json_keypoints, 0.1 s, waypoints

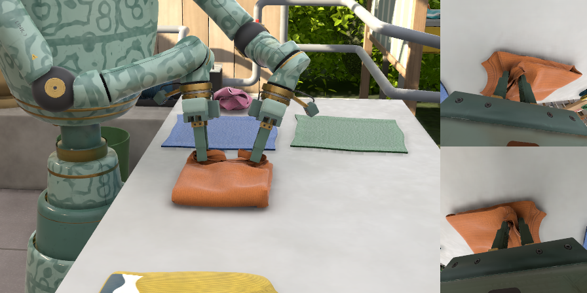R 371 77 836, 27 -11 -96, -60 76 -25, 22. L 457 149 839, -3 -42 -91, 69 -67 28, 22. Base. Camera 1259 -718 1269, -68 65 -33, 69 72 0
{"right": {"points": [338.6, 89.8, 951.3, 383.4, 61.1, 841.6, 358.1, 92.7, 831.0]}, "left": {"points": [460.8, 199.1, 947.9, 471.7, 135.0, 844.8, 442.5, 163.4, 832.8]}, "base": [0.0, 0.0, 0.000]}

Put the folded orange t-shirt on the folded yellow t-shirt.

{"right": {"points": [333.1, 94.5, 954.2, 373.1, 73.0, 841.2, 347.1, 104.9, 833.7]}, "left": {"points": [456.6, 204.3, 950.4, 461.6, 145.6, 843.7, 432.5, 175.2, 834.6]}, "base": [-0.1, 0.0, 0.001]}
